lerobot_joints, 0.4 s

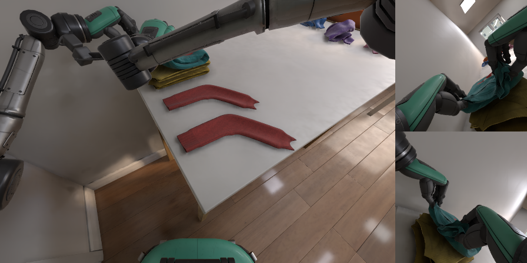R joints 137 -2 -115 89 37 -82 111, 673 103 891, 66 -8 -75, 75 -8 66, 3, tips 13 34 125, 22 53 126, 1 51 127, -13 47 122, -28 49 110. L joints 72 36 -22 77 94 -50 -43, 754 191 894, 48 -50 -72, -50 51 -69, 0, tips 16 -37 126, 22 -53 127, 1 -51 126, -12 -47 122, -28 -49 109. Torso joints 80. Base. Head 0 32. Camera 246 0 1085, 59 0 -81, 0 -100 0
{"right_j1.pos": 136.7, "right_j2.pos": -1.5, "right_j3.pos": -114.8, "right_j4.pos": 89.1, "right_j5.pos": 37.0, "right_j6.pos": -81.9, "right_j7.pos": 110.9, "right_grip.pos": 3, "right_thumb_x.pos": 13.4, "right_thumb_y.pos": 34.1, "right_thumb_z.pos": 125.4, "right_index_x.pos": 21.7, "right_index_y.pos": 52.6, "right_index_z.pos": 125.9, "right_middle_x.pos": 1.1, "right_middle_y.pos": 51.3, "right_middle_z.pos": 126.9, "right_ring_x.pos": -12.7, "right_ring_y.pos": 47.1, "right_ring_z.pos": 121.8, "right_little_x.pos": -27.6, "right_little_y.pos": 48.8, "right_little_z.pos": 109.6, "left_j1.pos": 71.6, "left_j2.pos": 36.5, "left_j3.pos": -21.6, "left_j4.pos": 77.4, "left_j5.pos": 94.4, "left_j6.pos": -49.6, "left_j7.pos": -43.0, "left_grip.pos": 0, "left_thumb_x.pos": 16.2, "left_thumb_y.pos": -37.0, "left_thumb_z.pos": 125.5, "left_index_x.pos": 21.8, "left_index_y.pos": -53.1, "left_index_z.pos": 126.5, "left_middle_x.pos": 1.3, "left_middle_y.pos": -50.6, "left_middle_z.pos": 125.7, "left_ring_x.pos": -12.5, "left_ring_y.pos": -47.3, "left_ring_z.pos": 121.7, "left_little_x.pos": -27.5, "left_little_y.pos": -48.9, "left_little_z.pos": 109.3, "t1.pos": 80.1, "forward.pos": 0.0, "left.pos": 0.0, "turn_left.pos": 0.0, "pan.pos": -0.1, "tilt.pos": 32.0}

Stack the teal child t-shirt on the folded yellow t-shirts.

{"right_j1.pos": 133.7, "right_j2.pos": -1.6, "right_j3.pos": -113.7, "right_j4.pos": 89.2, "right_j5.pos": 33.2, "right_j6.pos": -84.1, "right_j7.pos": 111.0, "right_grip.pos": 0, "right_thumb_x.pos": 19.3, "right_thumb_y.pos": 73.9, "right_thumb_z.pos": 105.9, "right_index_x.pos": 19.3, "right_index_y.pos": 32.3, "right_index_z.pos": 116.0, "right_middle_x.pos": 5.5, "right_middle_y.pos": 38.0, "right_middle_z.pos": 119.8, "right_ring_x.pos": -12.5, "right_ring_y.pos": 47.1, "right_ring_z.pos": 122.0, "right_little_x.pos": -27.8, "right_little_y.pos": 49.7, "right_little_z.pos": 109.5, "left_j1.pos": 69.3, "left_j2.pos": 36.7, "left_j3.pos": -20.8, "left_j4.pos": 77.9, "left_j5.pos": 96.1, "left_j6.pos": -48.5, "left_j7.pos": -45.5, "left_grip.pos": 0, "left_thumb_x.pos": 19.9, "left_thumb_y.pos": -76.9, "left_thumb_z.pos": 104.7, "left_index_x.pos": 18.5, "left_index_y.pos": -29.1, "left_index_z.pos": 115.0, "left_middle_x.pos": 4.8, "left_middle_y.pos": -39.7, "left_middle_z.pos": 119.9, "left_ring_x.pos": -12.5, "left_ring_y.pos": -48.0, "left_ring_z.pos": 121.7, "left_little_x.pos": -27.7, "left_little_y.pos": -49.6, "left_little_z.pos": 109.3, "t1.pos": 78.6, "forward.pos": 0.2, "left.pos": 0.0, "turn_left.pos": 0.0, "pan.pos": 0.0, "tilt.pos": 32.0}
